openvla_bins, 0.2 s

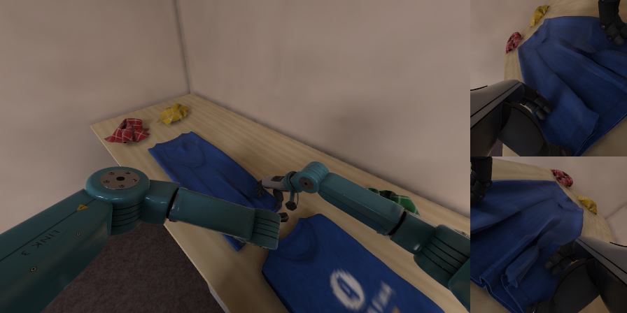R 123 159 659, -2 76 65, -68 -49 54, 59, tips 15 10 124, 21 83 125, 4 83 125. L -5 241 562, -1 76 65, 68 48 -55, 58, tips 15 -10 124, 21 -83 125, 4 -83 125. Base. Head 0 40. Camera 1344, 0 -77 -64

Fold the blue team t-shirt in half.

128 128 128 128 128 128 104 128 138 127 127 121 128 128 124 128 128 128 128 128 128 128 108 129 119 127 128 134 128 128 131 127 128 128 128 128 128
